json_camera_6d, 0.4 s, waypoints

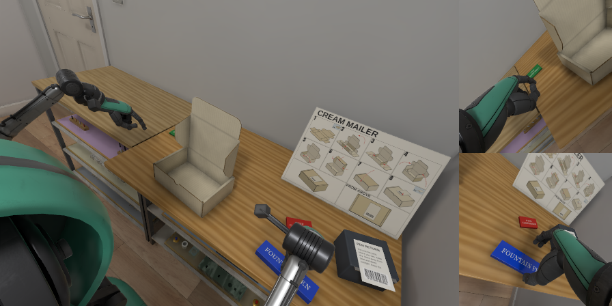R 159 257 548, -14 78 61, 69 -37 63, 71, tips 15 4 124, 23 91 126, 6 91 125, -10 40 66, -22 39 59. L -362 -74 765, -11 75 65, -72 39 -57, 0, tips 33 -78 94, 28 -110 122, 5 -40 64, -10 -37 59, -22 -37 55. Base. Camera 1354, 14 -77 -62
{"right": {"position": [0.159, 0.257, 0.548], "rotation": [-0.712, -0.511, 0.481, 0.687, -0.367, 0.627], "gripper": 0.071, "thumb": [0.015, 0.004, 0.124], "index": [0.023, 0.091, 0.126], "middle": [0.006, 0.091, 0.125], "ring": [-0.010, 0.040, 0.066], "little": [-0.022, 0.039, 0.059]}, "left": {"position": [-0.362, -0.074, 0.765], "rotation": [0.687, 0.530, -0.498, -0.719, 0.394, -0.573], "gripper": 0.000, "thumb": [0.033, -0.078, 0.094], "index": [0.028, -0.110, 0.122], "middle": [0.005, -0.040, 0.064], "ring": [-0.010, -0.037, 0.059], "little": [-0.022, -0.037, 0.055]}, "base": [0.000, 0.000, 0.000]}

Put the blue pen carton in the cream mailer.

{"right": {"position": [0.153, 0.302, 0.583], "rotation": [-0.706, -0.513, 0.488, 0.693, -0.364, 0.622], "gripper": 0.072, "thumb": [0.015, 0.003, 0.124], "index": [0.023, 0.090, 0.126], "middle": [0.006, 0.091, 0.125], "ring": [-0.010, 0.040, 0.065], "little": [-0.021, 0.039, 0.059]}, "left": {"position": [-0.362, -0.074, 0.765], "rotation": [0.687, 0.529, -0.498, -0.719, 0.394, -0.573], "gripper": 0.000, "thumb": [0.033, -0.078, 0.095], "index": [0.028, -0.110, 0.121], "middle": [0.006, -0.040, 0.065], "ring": [-0.010, -0.037, 0.059], "little": [-0.022, -0.038, 0.055]}, "base": [0.000, 0.000, 0.000]}
